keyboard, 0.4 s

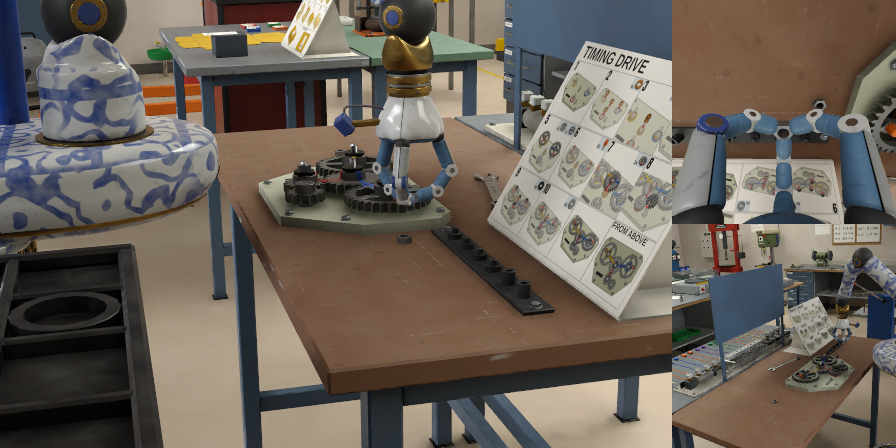R 92 378 1386, 1 100 -1, 31 1 95, 14, tips 0 -16 131, 13 7 131, -13 7 131. Base. Camera 452, -1 28 96, 100 3 0

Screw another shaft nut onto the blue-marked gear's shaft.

> a11 r21 w105 q24 x14
